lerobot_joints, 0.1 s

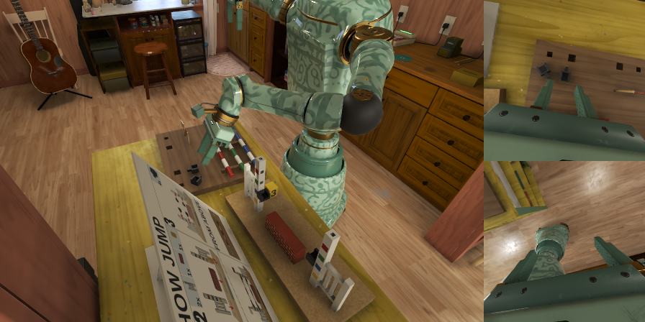R joints 124 58 -75 128 -110 140 -157, 337 -237 286, 0 0 -100, 0 -100 0, 110. L joints 91 54 -88 106 81 -82 82, 593 265 71, 51 0 -86, -1 -100 -1, 41. Torso joints 273. Base. Camera 675 860 559, -24 -72 -65, -95 32 -1
{"right_j1.pos": 124.5, "right_j2.pos": 58.1, "right_j3.pos": -74.8, "right_j4.pos": 127.6, "right_j5.pos": -110.4, "right_j6.pos": 140.0, "right_j7.pos": -157.0, "right_grip.pos": 100, "left_j1.pos": 91.1, "left_j2.pos": 53.6, "left_j3.pos": -87.5, "left_j4.pos": 106.5, "left_j5.pos": 81.1, "left_j6.pos": -82.3, "left_j7.pos": 81.6, "left_grip.pos": 37, "t1.pos": 273.2, "forward.pos": 0.0, "left.pos": 0.0, "turn_left.pos": 0.0}

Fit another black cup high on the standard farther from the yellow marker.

{"right_j1.pos": 124.4, "right_j2.pos": 58.1, "right_j3.pos": -74.8, "right_j4.pos": 127.5, "right_j5.pos": -110.4, "right_j6.pos": 140.0, "right_j7.pos": -157.0, "right_grip.pos": 100, "left_j1.pos": 89.8, "left_j2.pos": 52.9, "left_j3.pos": -87.3, "left_j4.pos": 104.5, "left_j5.pos": 79.0, "left_j6.pos": -79.9, "left_j7.pos": 79.7, "left_grip.pos": 37, "t1.pos": 273.2, "forward.pos": -0.1, "left.pos": -0.1, "turn_left.pos": 0.0}
